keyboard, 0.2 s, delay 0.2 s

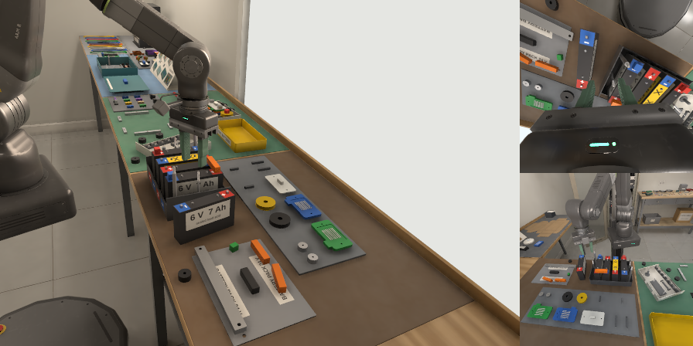R -127 402 790, 1 100 0, -82 1 57, 42. Base. Camera 1433, 4 48 88, 100 -8 0

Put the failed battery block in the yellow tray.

> a18 f8 w50 e8
